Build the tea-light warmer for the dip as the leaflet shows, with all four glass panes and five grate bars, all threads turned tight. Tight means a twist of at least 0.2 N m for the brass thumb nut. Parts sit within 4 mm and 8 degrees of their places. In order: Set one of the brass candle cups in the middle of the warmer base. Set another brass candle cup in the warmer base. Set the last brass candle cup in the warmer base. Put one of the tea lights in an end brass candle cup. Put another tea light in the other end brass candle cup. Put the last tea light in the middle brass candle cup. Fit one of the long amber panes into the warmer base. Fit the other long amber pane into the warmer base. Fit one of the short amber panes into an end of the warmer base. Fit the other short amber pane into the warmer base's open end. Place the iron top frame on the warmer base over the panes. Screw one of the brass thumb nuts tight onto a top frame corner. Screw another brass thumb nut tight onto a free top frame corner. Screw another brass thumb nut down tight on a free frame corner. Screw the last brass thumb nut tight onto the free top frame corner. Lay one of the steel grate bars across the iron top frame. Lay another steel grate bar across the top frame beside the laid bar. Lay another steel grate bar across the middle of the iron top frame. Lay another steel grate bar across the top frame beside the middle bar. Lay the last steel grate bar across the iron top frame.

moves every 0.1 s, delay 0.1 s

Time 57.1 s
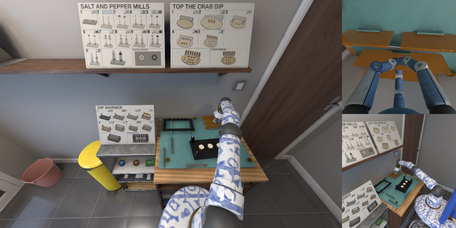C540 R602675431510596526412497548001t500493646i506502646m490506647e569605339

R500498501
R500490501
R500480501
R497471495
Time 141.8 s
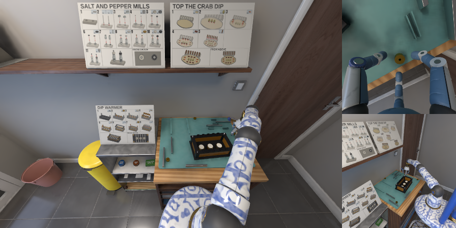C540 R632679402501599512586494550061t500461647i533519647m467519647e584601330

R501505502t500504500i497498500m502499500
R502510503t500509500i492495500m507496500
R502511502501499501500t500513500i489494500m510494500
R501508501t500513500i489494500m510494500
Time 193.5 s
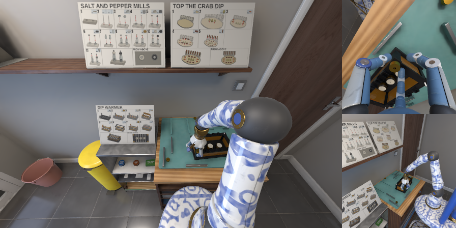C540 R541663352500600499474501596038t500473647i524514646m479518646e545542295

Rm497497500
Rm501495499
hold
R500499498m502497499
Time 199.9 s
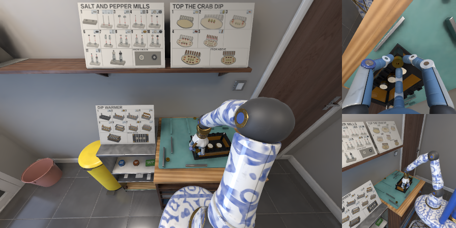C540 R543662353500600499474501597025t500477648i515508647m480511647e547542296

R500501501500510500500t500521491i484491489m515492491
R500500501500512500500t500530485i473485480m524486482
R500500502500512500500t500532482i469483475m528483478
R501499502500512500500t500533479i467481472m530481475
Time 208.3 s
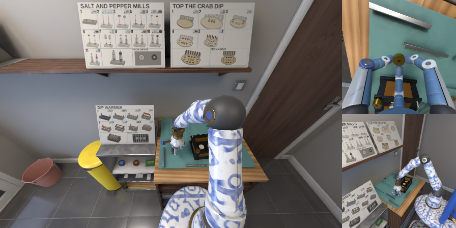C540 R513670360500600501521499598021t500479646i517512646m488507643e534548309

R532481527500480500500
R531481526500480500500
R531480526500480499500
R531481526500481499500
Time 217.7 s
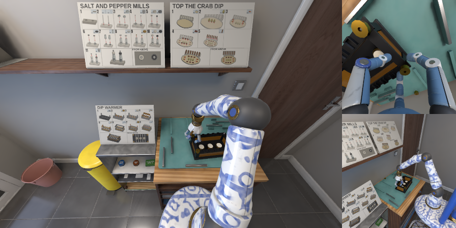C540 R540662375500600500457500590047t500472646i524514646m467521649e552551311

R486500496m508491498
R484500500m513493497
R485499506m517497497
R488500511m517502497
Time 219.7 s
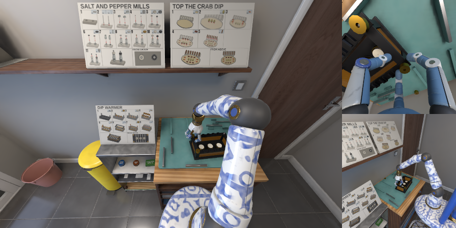C540 R541662376500600500457500590041t500472646i524514646m473515647e553552312

R488500491m504499499
R485500496m506500499
R485499501
R486500508m508501499
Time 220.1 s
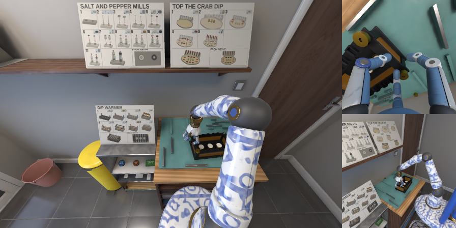C540 R536662373500600500457500590041t500472646i524514646m471507646e551551310

R487500513m508505499
R493501516m505510501
R500502517m499513503
R508502514m495514504
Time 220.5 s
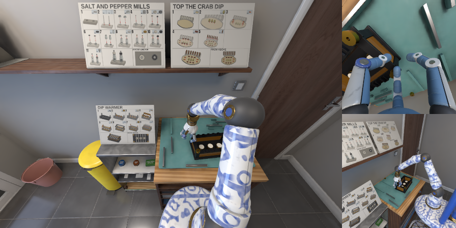C540 R533662377500600500457500590032t500472646i524514646m484506643e550552313

R512502510m492514504
R515501505m489511504
R515500500m491508503
R512500494m494503501
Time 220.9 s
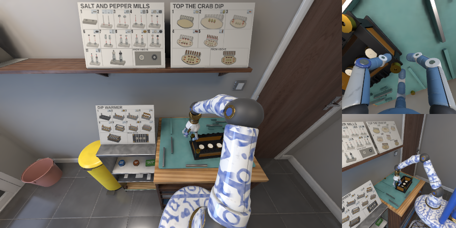C540 R538663380500600500456500590041t500472646i524514646m478522647e552554315

R509500489m499499500
R504500487m500491499
R499500486m504493499
R493500487m507490498
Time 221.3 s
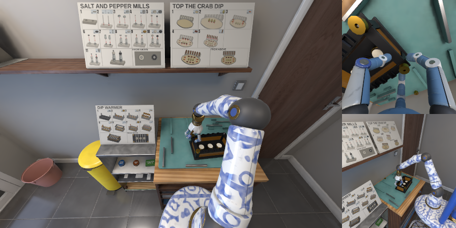C540 R540663376500600500456499590046t500472646i524514646m470524648e553552312

R488500489m508488497
R485500495m511489497
R484499501m512493497
R485499507m509496498
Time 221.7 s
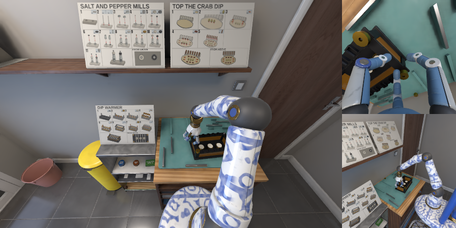C540 R537663373500600500457500590040t500472646i524514646m472507646e551551310

R488500512m507502499
R494501515m504507501
R500502516m500509502
R506501514m495513504
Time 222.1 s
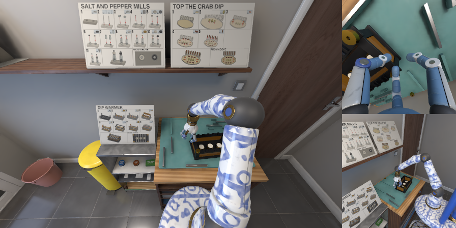C540 R533662378500600500457500590030t500472646i524514646m486501641e550553314

R511502511m490515506
R515502505m487515506
R516502501m481515508
R515502497m476516509
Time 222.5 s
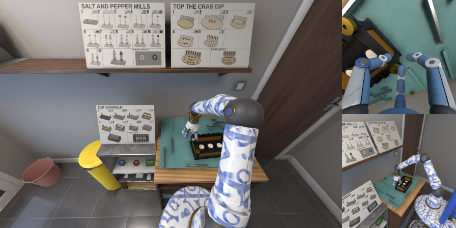C540 R537662380499600500456500590030t500472646i524514646m496514639e552554315

R514501493m470513510
R511501490m464510511
R506502488m459506510
R501502489m457501510
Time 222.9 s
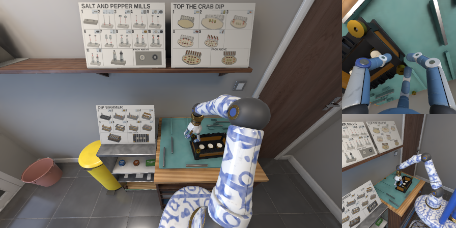C540 R539662376499600501455499589039t500472646i524514646m496528641e553552312

R497503491m456496508
R494504496m458492507
R493505501m461489505
R494506506m465487504
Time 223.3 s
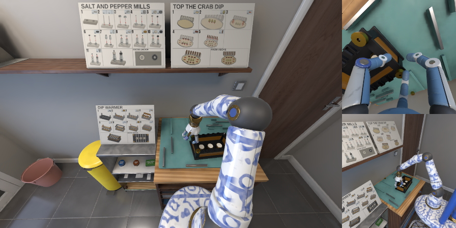C540 R535661374499600502455498589045t500472646i524514646m479530646e551550310

R496506510m469488502
R501506514m471490502
R507506516m472491501e506512514
R512505514m472494502e509511511
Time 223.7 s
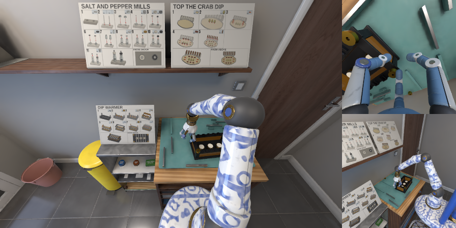C540 R532661378500600501455499589039t500472646i524514646m475513646e549551312

R517505512
R523505514m466502503
R526504514m461504504
R522504511m454506506
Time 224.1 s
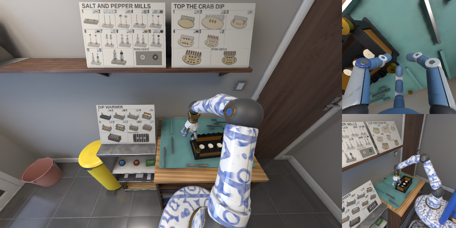C540 R536661382499600500455499589030t500472646i524514646m489509642e553554315

Rm451504505
Rm505501499
Rm526501498
R500499500m529500498
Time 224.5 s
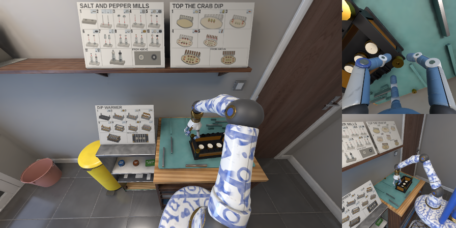C540 R540662384500600500456500590055t500472646i524514646m451513649e554556317

Rm518500498
Rm509500499
R499499500
hold
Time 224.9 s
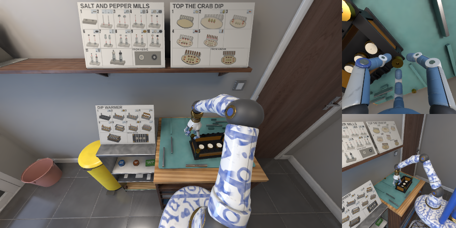C540 R540662383500600500456500590040t500472646i524514646m475514647e554556316

hold
hold
R500499501t500505500i495498500m505497500
Rt500511500i490495500m510495500
R500499501t500512500i490494500m511494500
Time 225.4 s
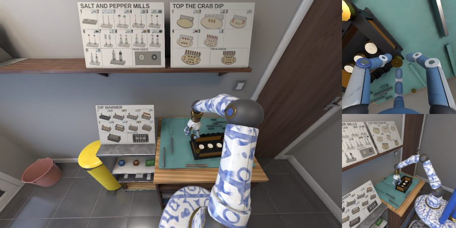C540 R540662384500600500456500590035t500475647i522513647m478512647e553556316

R500500501500501499500t500504499i497498499m504498498
R500500502500505500500t500511493i488493491m513492491
R499500502500509500500t500523485i475486480m526485479
R500500501501512500500t500532479i468482472m533481471
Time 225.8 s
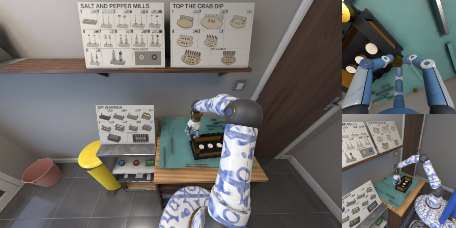C540 R540662384500600499463501593019t500478646i513507643m487509644e553556317

R500499501501512500500i471483476m530481474
R499498501500512500500m527479475
R499498501500513500500i470483475
R499498501501513500500t500530481m524477476
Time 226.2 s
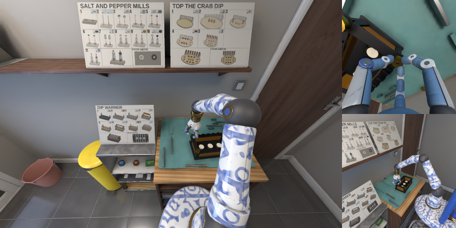C540 R540662384500600499477501597017t500479645i514506643m491511643e551556317

R499498501501513500500
R499498501501513500500
R499498501500513500500i469485475m523476477
R499498501500513500500
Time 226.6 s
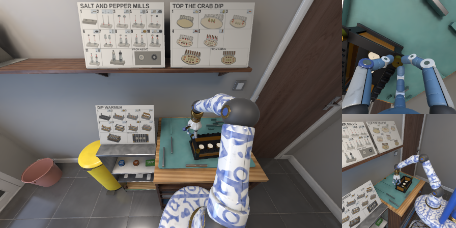C540 R540662384500600500494500600018t500479645i514506643m491511643e550555316

R499498501501512500500i468485474m522475477
R499498501501508500500
Ri468486474m521474477
hold
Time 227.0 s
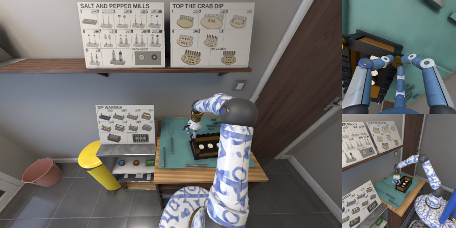C540 R540662384501600500506500600018t500478646i514505643m491511643e549555316

Rt501531480i468487475m521472477
R499498501501502501500
R499498501501506501500t501532479m520471476
R502499501500510500500t501532480i472489478m523471474
R504500500500512499500t501531480i476490481m526471471
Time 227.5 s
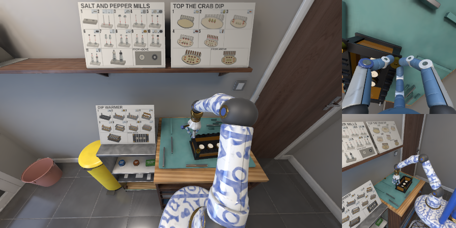C540 R540662384500600500511500599015t500479645i509503640m487511645e549555316

R504500500500512500500
R504500499500508500500t501531480i476492482m525469471
hold
hold
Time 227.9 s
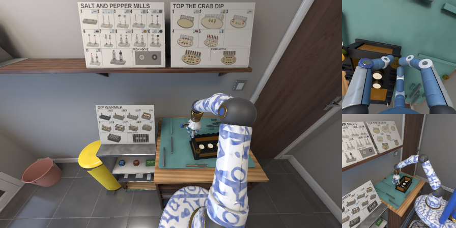C540 R540662384499600501524499597015t500479645i509502640m488511645e548555316

R504500499499507499500t501532480i475494483m524467471
R504500499499512499500
R504500499499513500500t501532479i475495483m523466470
R505500499500513500500
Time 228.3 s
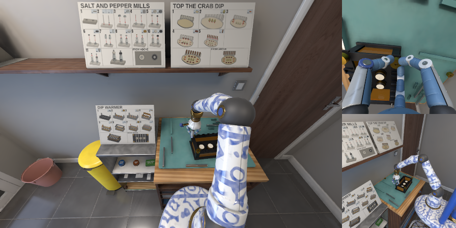C540 R540662384499600500535500594015t500479645i510502640m489512644e547555316

R505500499500514499500t501532479i475497484m522464469
R504500499499514499500t501531480i475498484
R504500499499509499500
Rt501531480i475499485m521462468
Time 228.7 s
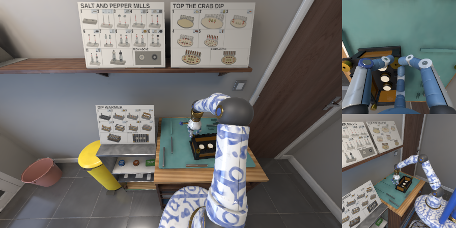C540 R540662384499600500548500588015t500479645i510501640m489513644e546555316

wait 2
Rt500517491i487498493m515477484
Rt500501500i499500500m501500500
Rt500499500i501501500m499501500
Rt500499500i501501500m498501501
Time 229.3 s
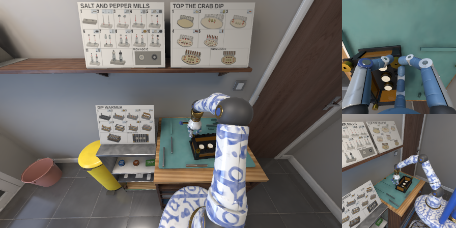C540 R540662384500600500549500587017t500478645i512501641m490514644e546555316

Rt500499499i501502500m497500500
R502500499500501500500
Rm497499500
Ri499503500
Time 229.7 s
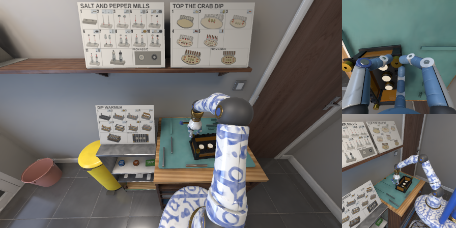C540 R541662384500600500550500587022t500476645i514501641m488515645e546554316

R501495500m499500500
R501486501i498503500
R503482511502497498500
R507486526505491496500t500499501i505504503m495500501
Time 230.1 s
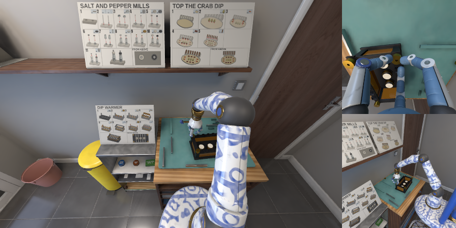C540 R541657386501600501549498587022t500476645i513504641m486514645e545553315

R510495539507487494500i508506505m493500502
R511504544508486493500t500499502i508507505m493499502
R511509545509486492500t500499501i506505503m495499501
R511511545509486491500
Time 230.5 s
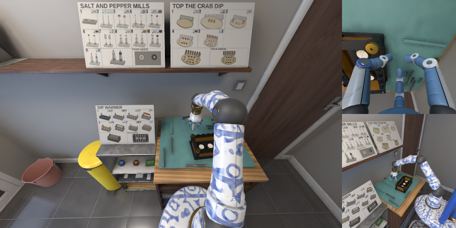C540 R545657401508599511533487594031t500475646i520510646m480513646e545558320

R512512545509486490500i502502501e499524522
R511512545508486490500m499500500
R511512545508486490500
R511512546508486489500
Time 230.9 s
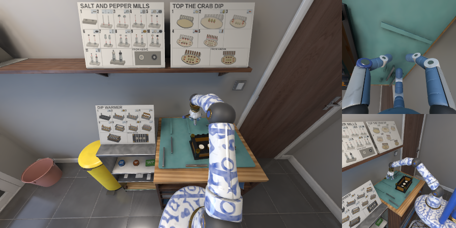C540 R551662420517596523511475596035t500474646i522513647m478513646e545569330

R512512546508487488500
R511512545507487488500
R511514542507488489500
R510518540506489489500
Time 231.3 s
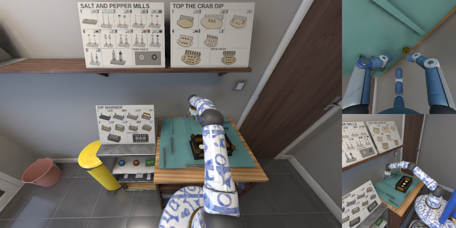C540 R556666440527590535488467593035t500474646i522513647m478513646e542583339

R507520530505491492500
R504521518504495495500
R502516508503498497500
hold
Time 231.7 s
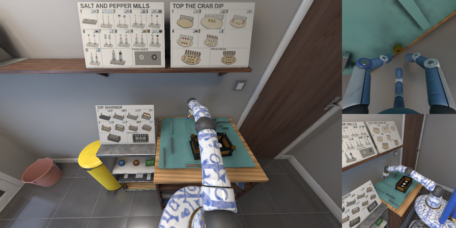C540 R559675450531585543476464590035t500474646i522513647m478513646e541600345

hold
hold
R500500500
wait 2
R500500500
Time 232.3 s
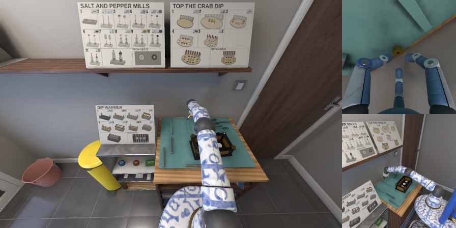C540 R559676451532584544475463589035t500474646i522513647m478513646e540601345

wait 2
R501505500t500496500i504502500m496502500
R502510501499501501500
R502513501
R501512500t500498500
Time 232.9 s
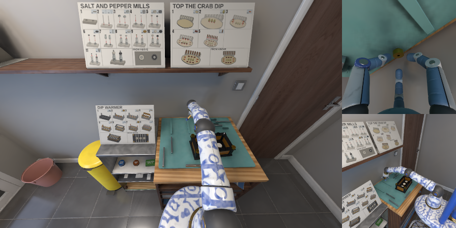C540 R560678451532585543476464590042t500471646i525514647m475514647e540604345

R500507500
hold
hold
Rt500500501i497499500m502499500
Rt500506501i492496500m507496500
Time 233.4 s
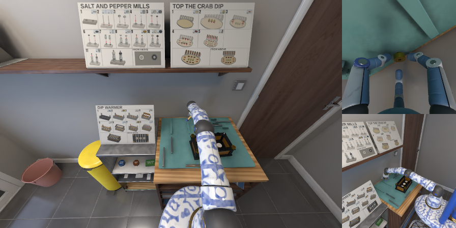C540 R560681451532585542476464590043t500471646i526515647m474515647e540606346

Rt500510501i489494500m510494500
Rt500511501i495497500m510495500
Rt500505500i501500499m505497500
Rt500501499i496497498m501499499
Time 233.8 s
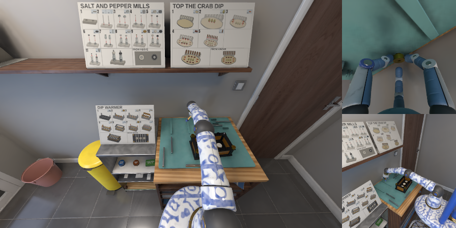C540 R560681451532585542476464590026t500479648i519513648m483510647e540606346

Rt500503497i490493496m504498497
Rt500505497i487491495m506496496
Ri491493497m505498498
Rt500504499i497494499m500500501
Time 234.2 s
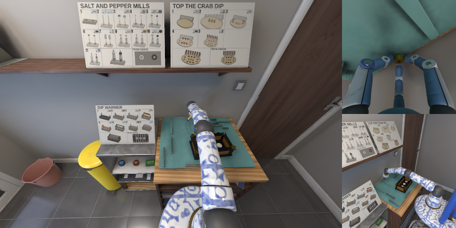C540 R560681451532585543476464590022t500479646i516512646m487508644e540606346

Rt500503499i500494499m497502501
Ri500493498
R501498499t500504499
R503492496500499500500
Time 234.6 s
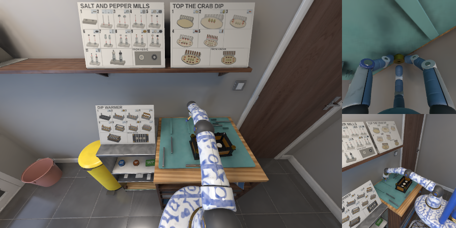C540 R560681451531585543476464590022t500479646i517512647m486508645e540606346

R506485492499496500500
R515481481498491501500
R523481470497486501500i495495498m501499500
R527481462497483501500t500505498i494495498m502499500
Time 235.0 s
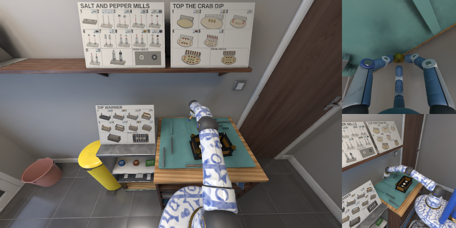C540 R563676447529585544470465589024t500478647i519511647m486509645e544595343

R527482461497483502500t500506497i493494497
R528483461497482502500t500507497i493493497m503498499
R528484462498482501500t500507497i493492496
R528484462499482501500t500507497m503498498
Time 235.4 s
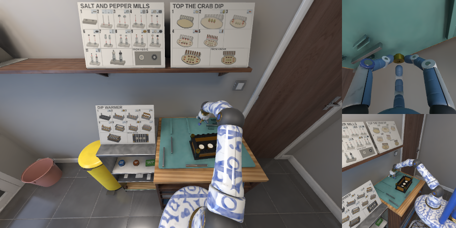C540 R573669431516587546450467580021t500479646i517512647m487507644e560575331

R528484461499482501500m502499499
R529484461499482502500
R529484462500482502500e551495455
R529484462501482501500e549500452
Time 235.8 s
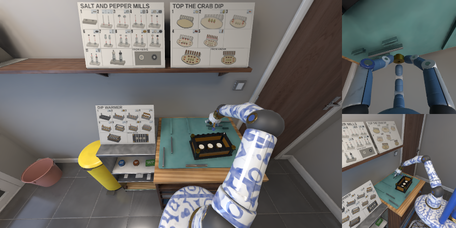C540 R584663415503587548431467565019t500479646i517512647m490506643e577566315

R529484462502482501500e544504451
R528485462503482501500
R527488465503483501500
R521496474503487501500i494491496
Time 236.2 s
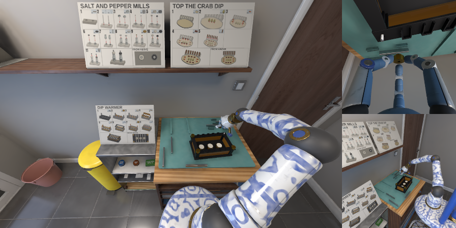C540 R595656399490586550417465544019t500479646i517512647m490506643e595567295

R513503484502492501500
R506504493
hold
R500500500
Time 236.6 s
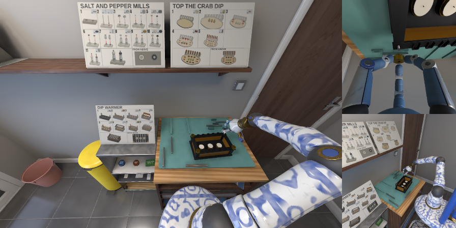C540 R601656391483584551413463532019t500479646i517512647m490506643e602571285

hold
hold
R498503498501500497500i495490496
R497506497502500494500
R496507497502499495500
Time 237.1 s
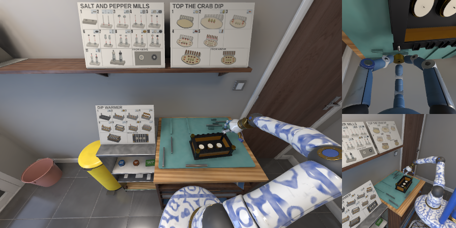C540 R600657390485584552412466531019t500479646i517511647m490506643e601569285

R498508498
R500508499501500499500t500505498i497493498m497502501
R500507500t500504499i498495499m496502502
R500504500
